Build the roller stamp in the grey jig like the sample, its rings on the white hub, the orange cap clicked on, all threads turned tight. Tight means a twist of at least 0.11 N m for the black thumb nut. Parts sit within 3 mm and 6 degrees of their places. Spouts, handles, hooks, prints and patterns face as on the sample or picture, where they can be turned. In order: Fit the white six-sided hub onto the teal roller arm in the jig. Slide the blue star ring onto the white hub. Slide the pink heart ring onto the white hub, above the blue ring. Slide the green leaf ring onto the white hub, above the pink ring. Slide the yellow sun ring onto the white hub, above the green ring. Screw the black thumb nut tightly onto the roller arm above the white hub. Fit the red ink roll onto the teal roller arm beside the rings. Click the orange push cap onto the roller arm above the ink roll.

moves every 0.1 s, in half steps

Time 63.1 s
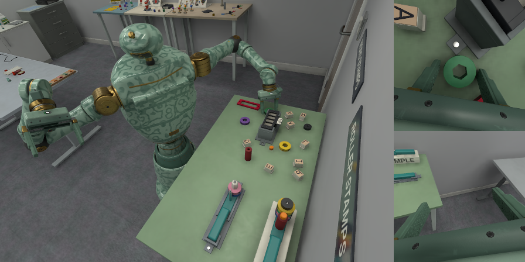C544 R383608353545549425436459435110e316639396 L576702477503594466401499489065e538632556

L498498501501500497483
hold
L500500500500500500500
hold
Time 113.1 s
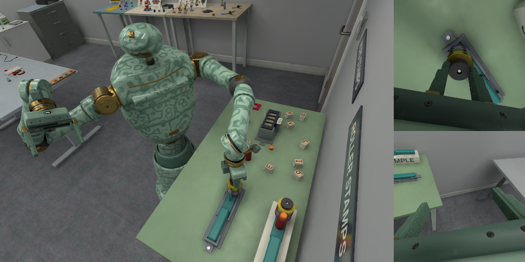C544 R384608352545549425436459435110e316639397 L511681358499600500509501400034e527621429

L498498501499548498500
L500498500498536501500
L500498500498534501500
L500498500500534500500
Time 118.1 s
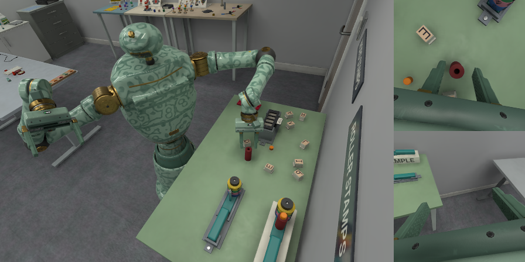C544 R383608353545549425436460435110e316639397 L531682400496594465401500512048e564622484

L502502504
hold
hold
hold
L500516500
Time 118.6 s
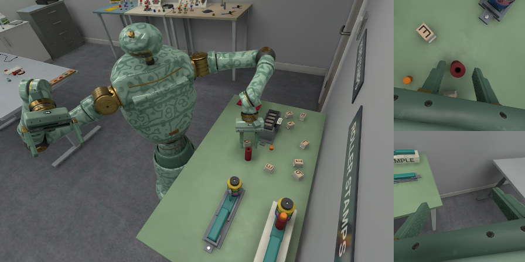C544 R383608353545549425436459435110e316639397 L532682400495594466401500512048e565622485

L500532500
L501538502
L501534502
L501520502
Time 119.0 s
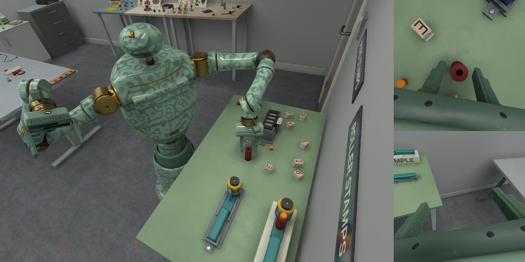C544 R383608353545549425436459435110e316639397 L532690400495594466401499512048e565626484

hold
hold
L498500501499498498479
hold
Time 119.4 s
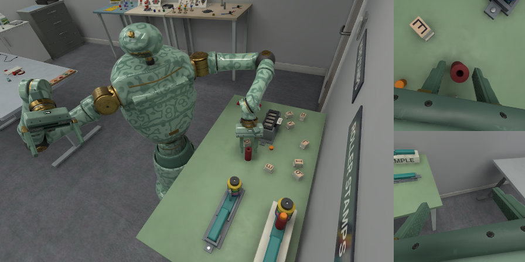C544 R383608353545549425436459435110e316639397 L532691400496594465401500511046e565626484

L500500500500500500500
hold
hold
L500498500500500500496
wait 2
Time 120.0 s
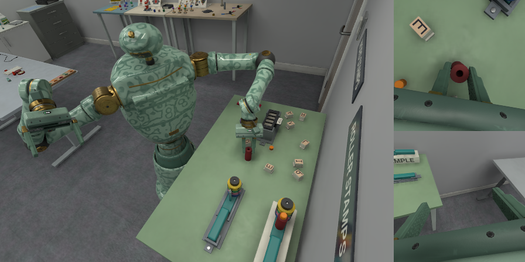C544 R383608353545549425436459435110e316639397 L532691400496594466401500512029e565626484

L498478501
L496456495
L489434481500504500500
L480424465500506500500
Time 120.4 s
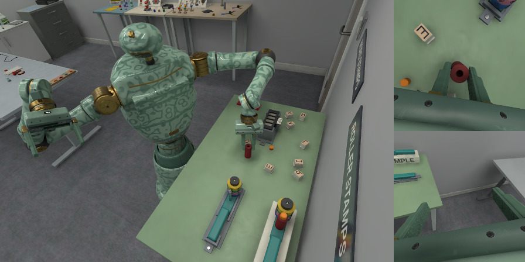C544 R383608353545549425436459435110e316639397 L531682398496594465401500513029e564623483

L470426448500510500500
L463438433500512500500
L458450422500512500500
L456462417500514500500
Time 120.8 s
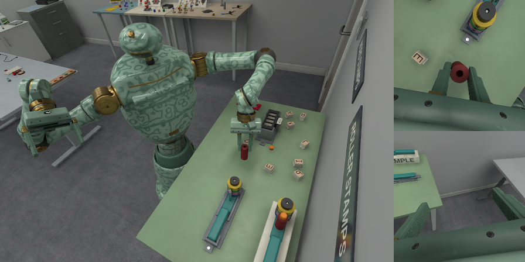C544 R383608353545549425436459435110e316639397 L523669384493594467402500521029e560616468

L455466415498514501500
L453470416498514501500
L454472418497514499500
L458476422497514499500
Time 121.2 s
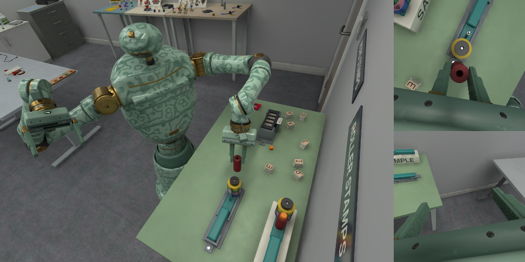C544 R383608353545549425436459435110e316639397 L513662366489594468405500531029e549613450

L467484436497510499500
L476496452498508501500
L486510469
L493522484500502500500
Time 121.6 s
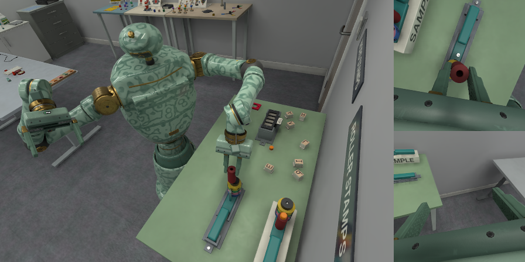C544 R383608352545549425436459435110e316639397 L507662354487594468407499537029e540613440

L497516493499502498500
hold
hold
L501500502
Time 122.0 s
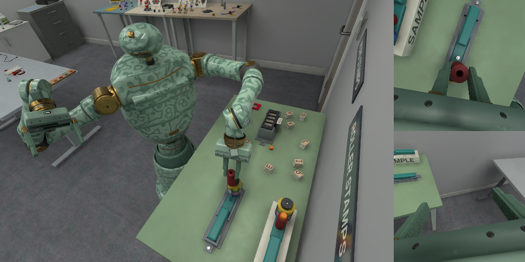C544 R383608353545549425436459435110e316639397 L507664353487594468408500538029e539614439

hold
hold
L498500496
L496500491
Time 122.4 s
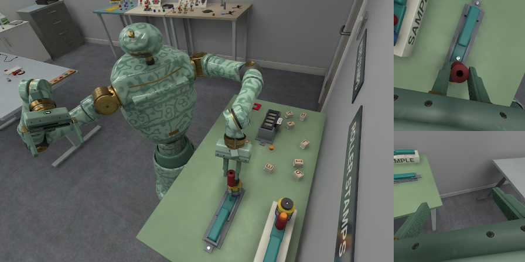C544 R383608353545549425436459435110e316639397 L507664353487594468408500538029e539614439

L494502487
L494502487
L494502487
L494502487
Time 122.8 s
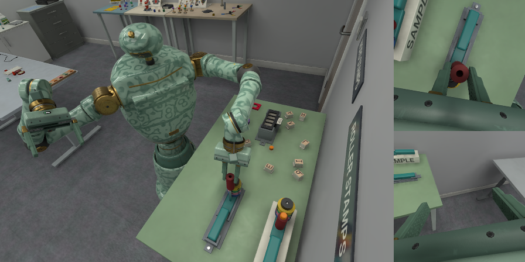C544 R383608353545549425436459435110e316639397 L505665349487594468408500538029e536615436

L496502491
L497502493
L498504496
L500508500
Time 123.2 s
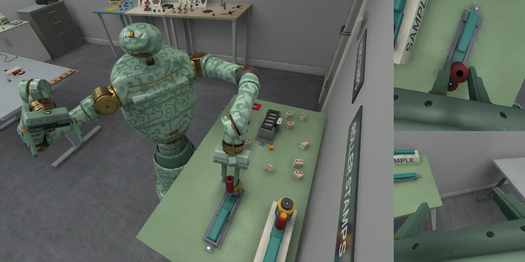C544 R383608352545549425436459435110e316639397 L505666348487594468408500538029e535615435

L501514502
L500516500
L500520500
L500526500
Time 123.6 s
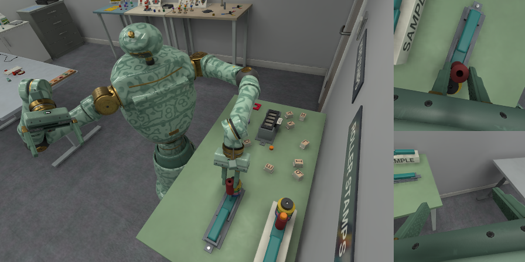C544 R383608352545549425436459435110e316639397 L505670348487594468408500538029e535617435

L501534502
L501540502
L501544502
L500542500
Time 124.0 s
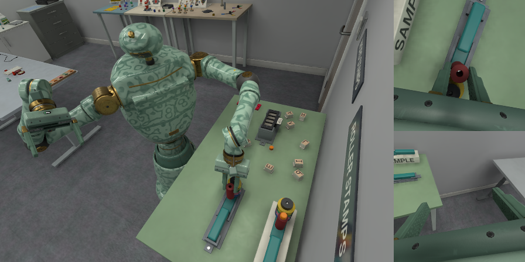C544 R383608352545549425436460435110e316639397 L505679348487594468408500538029e536622435

L500540500
L501536502
L501528502
L500516500
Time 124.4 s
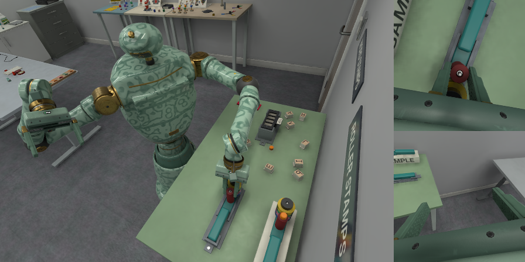C544 R383608352545549425436459435110e316639397 L505686348486594468408500538029e536627434

L500508500
hold
hold
L501500502500500500510
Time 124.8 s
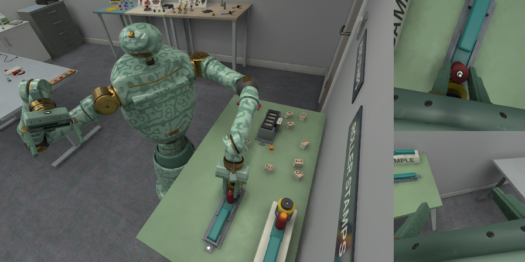C544 R383608353545549425436459435110e316639397 L505687348486594468408500538032e535627434

hold
hold
hold
L498494501
L499474503500498500500
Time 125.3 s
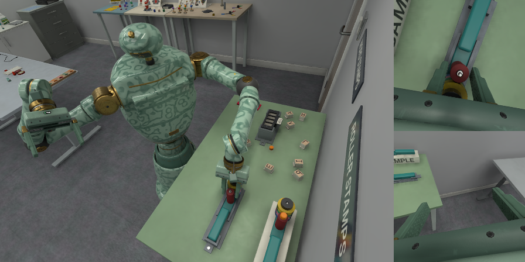C544 R383608352545549425436459435110e316639397 L505686348487594468407500538039e536627434

L502454504500496500500
L509440511500490500500
L515438519500482500500
L526454528500474500500
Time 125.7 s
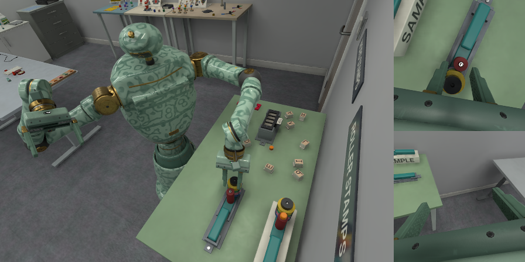C544 R383608352545549425436459435110e316639397 L507674351490594467404500528039e538620437

L534476535500468500500
L537496538500464500500
L537506538500464500500
L535510539500464500500
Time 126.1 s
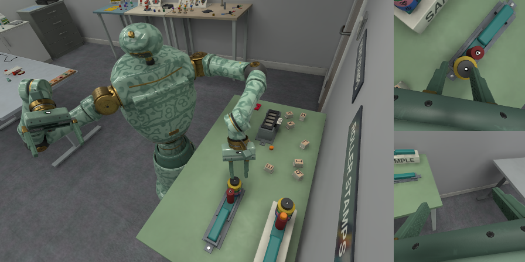C544 R383608352545549425436460435110e316639397 L516673359500594465400500502039e545618444

L535512539500462500500
L538514540500462500500
L538514540502464499500
L536512541502464499500
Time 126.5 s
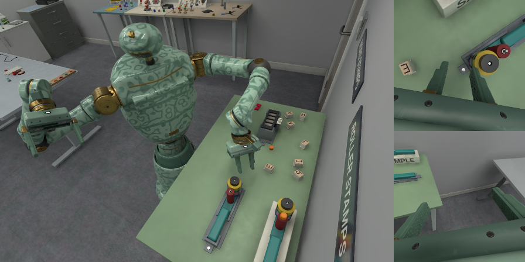C544 R383608353545549425436460435110e316639397 L524676368510594466404500474039e550618450

L536512541500462500500
L536514541500462500500
L536514541501462502500
L536512541500464500500
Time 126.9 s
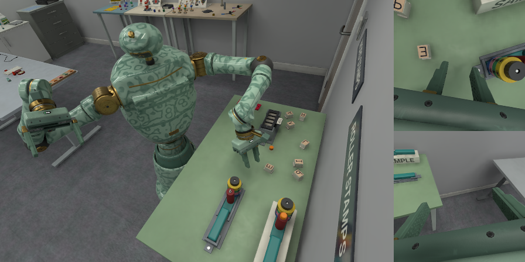C544 R383608352545549425436460435110e316639397 L532679376518594470415500447039e554618456

L536512541500464500500
L534514542500462500500
L534514542500462500500
L534512542502464499500
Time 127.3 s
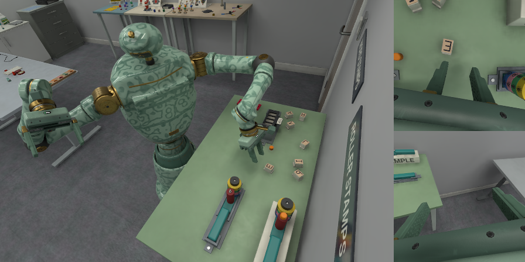C544 R383608352545549425436459435110e316639397 L540682385526594476434500425039e557619462

L534512542502464499500
L536514541500462500500
L534514542500462500500
L535512543500464500500
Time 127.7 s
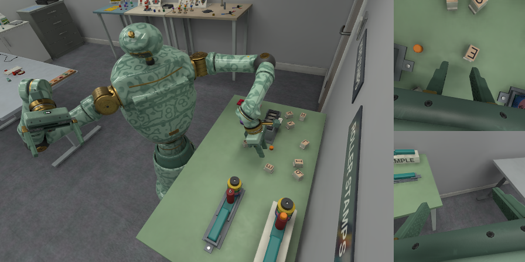C544 R383608353545549425436459435110e316639397 L547685394532594485457500410039e560621467

L534512542500464500500e508496523
L532512542500464500500e507498521
L532512542500462500500
L533514544500462500500
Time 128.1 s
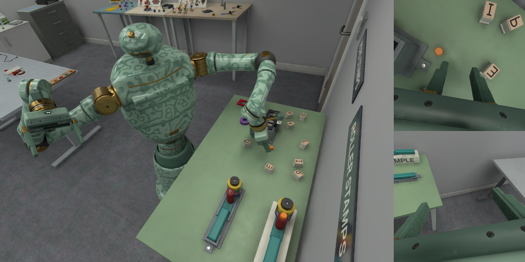C544 R383608352545549425436460435110e316639397 L555688403535594494484500401039e562621473

L534512542500464500500
L531512539500466500500
L527512536502470499500
L521516528502476499500
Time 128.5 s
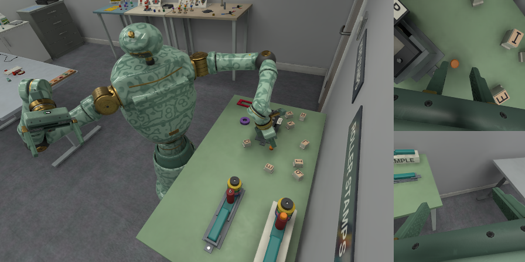C544 R383608353545549425436459435110e316639397 L562691411535593503509500400039e563623477

L513518518500484500500
L506512508
L502502504500498500500
hold
hold
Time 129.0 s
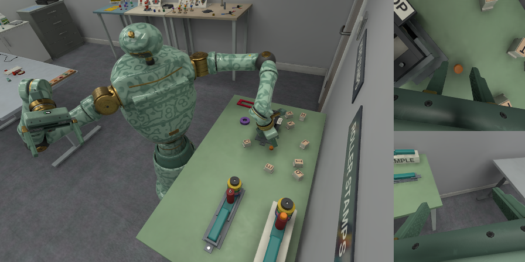C544 R383608353545549425436459435110e316639397 L563693413535594505514500401039e563624479

L500520500
L499538498
L500544500
L500540500
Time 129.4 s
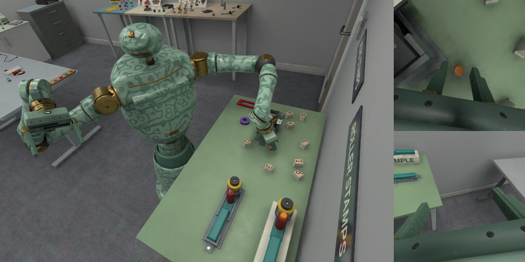C544 R383608352545549425436459435110e316639397 L563700413535594505514500401039e563628478

L500524500
hold
hold
L498498501500500500471
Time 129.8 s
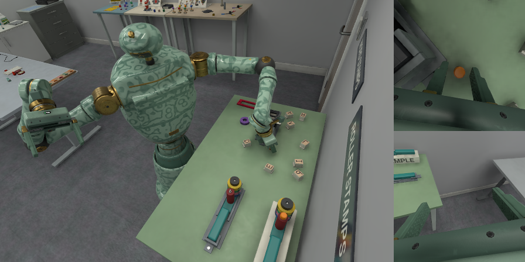C544 R383608353545549425436459435110e316639397 L563703413535594505514500401039e563630477

hold
hold
hold
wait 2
L499478498500502500500
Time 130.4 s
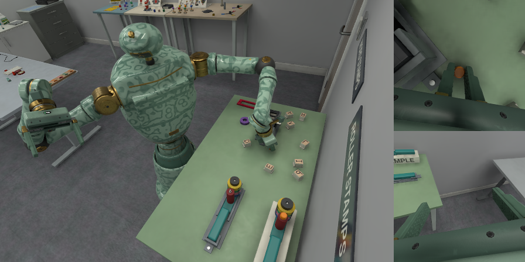C544 R383608353545549425436459435110e316639397 L563703413535594505514500401018e563629477

L496456495500506500500
L487448486500512500500
L479452477500520500500
L469464466500530500500
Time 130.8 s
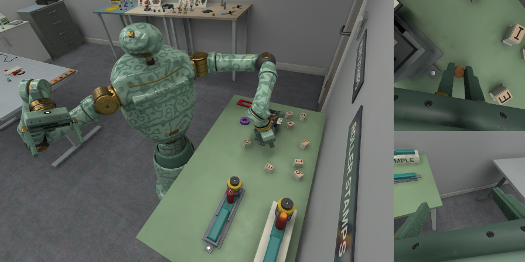C544 R383608353545549425436459435110e316639397 L559692409535594501502500400018e563625476

L467476460500536500500
L465482457500536500500
L463482457500536500500
L463484457500538500500
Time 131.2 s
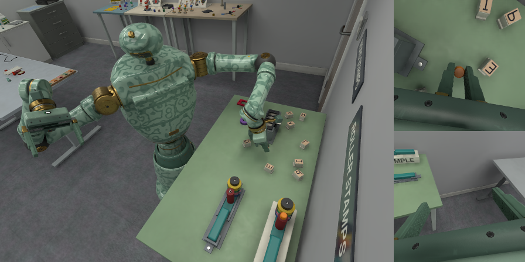C544 R383608352545549425436459435110e316639397 L551688399534594491474500403018e561622471

L461484458500538500500
L461484458498536501500
L463484457498536501500
L463484457500538500500e488488474
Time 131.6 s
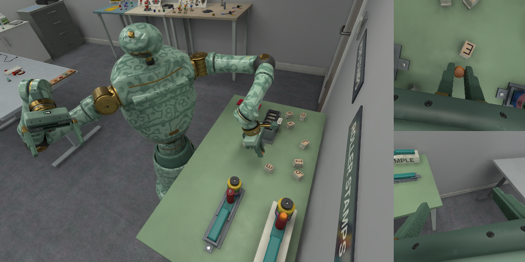C544 R383608353545549425436459435110e316639397 L543685390530594482448500415018e559621465

L461484458500538500500e485484472
L461484458500536500500e487490475
L462482460498536501500
L462484460498538501500
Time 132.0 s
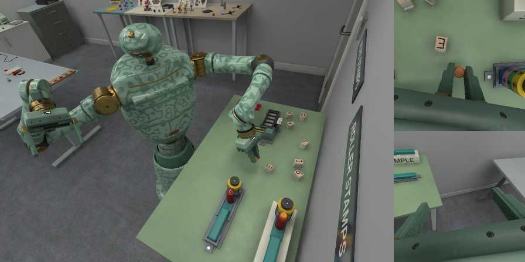C544 R383608353545549425436459435110e316639397 L534682381524594474426500433018e556619459

L461484458500538500500
L461484458500536500500
L459482459500536500500
L460484461498538501500
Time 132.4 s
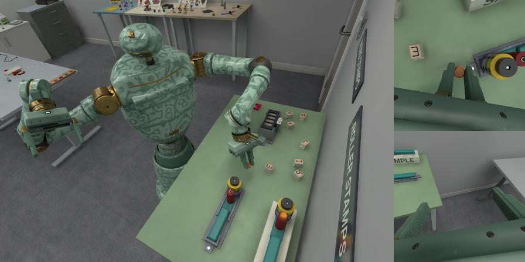C544 R383608352545549425436459435110e316639397 L526678372515594469410500456018e552618453

L462484460498538501500
L462484460500536500500
L459482459500536500500
L460482461498536501500
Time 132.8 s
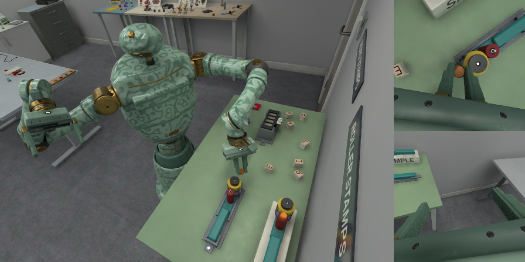C544 R383608352545549425436459435110e316639397 L517675363506594466401500483018e548617447

L461484463498536501500
L462484465500536500500
L465486466500534500500
L472492471497526499500
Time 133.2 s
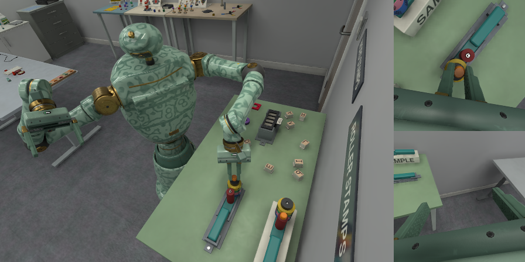C544 R383608352545549425436459435110e316639397 L509672355496594465400500509018e542617441

L478502481497518499500
L486514489500512500500
L492524493500508500500
L497518497500504500500
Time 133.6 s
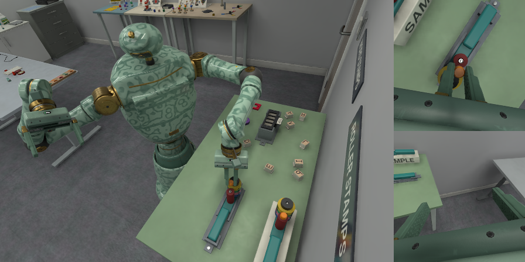C544 R383608352545549425436459435110e316639397 L507676352494594465402500518018e539619438

hold
hold
L496502491
L494506481
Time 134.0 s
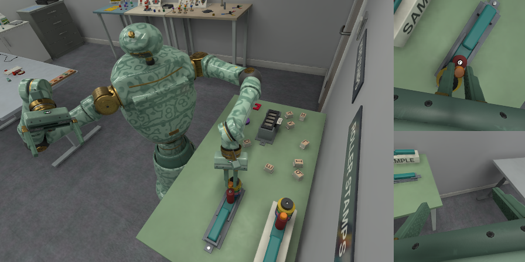C544 R383608353545549425436459435110e316639397 L506676351493594466402500518018e538620437

L495506480
L495504485
L497506493
L499510498
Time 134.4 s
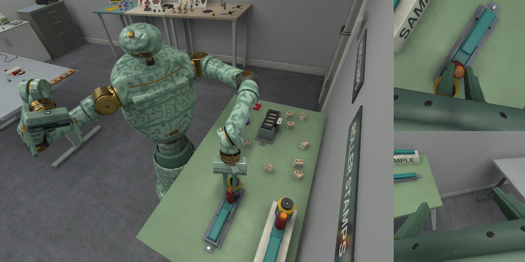C544 R383608353545549425436459435110e316639397 L505678348494594466402500518018e535621435

L501512502
L501512502
L500512500
L500514500
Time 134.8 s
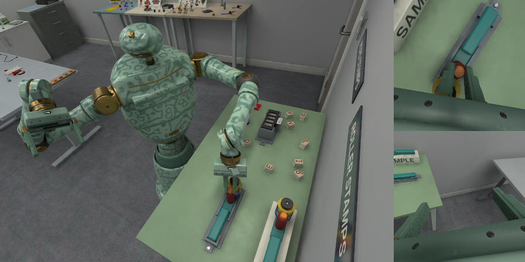C544 R383608353545549425436459435110e316639397 L505681348494594466402500518018e535623434

L500514500
L500518500
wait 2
L500510500
L500504500
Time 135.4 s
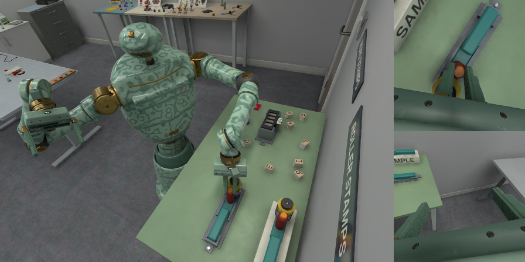C544 R383608353545549425436459435110e316639397 L505681348494593465402500517018e536623435

L500502500
L500502500500500500511
hold
hold
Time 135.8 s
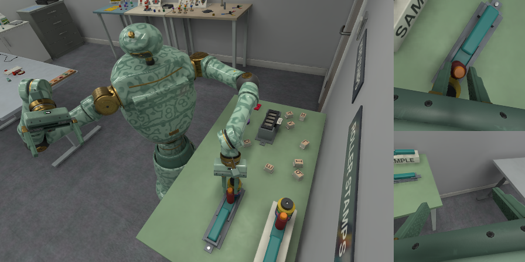C544 R383608352545549425436459435110e316639397 L505682348493594465402500517029e536623435

hold
L498494501
L499474503
L499448507
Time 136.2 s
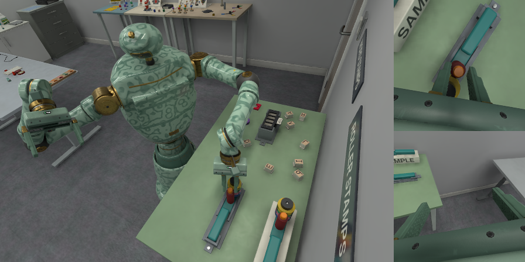C544 R383608352545549425436459435110e316639397 L505678348494594465402500517029e536622435

L496428526
L493420547500500500540
L493430558501500502540
L493448553503500501540
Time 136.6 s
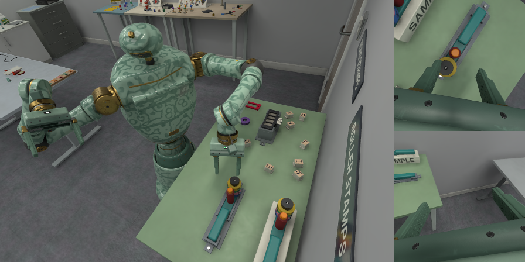C544 R383608353545549425436459435110e316639397 L504662358493593465402500517071e541612441

L495472533502500499540
L499490512500500500539
hold
L500500500
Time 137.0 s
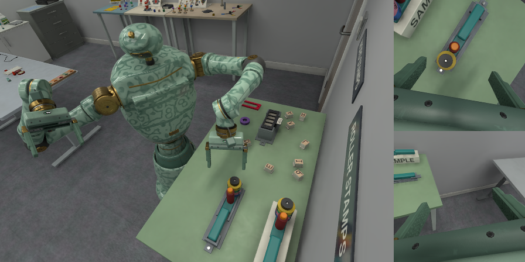C544 R383608352545549425436460435110e316639397 L504660360494594465402500517110e543610443

hold
hold
hold
hold
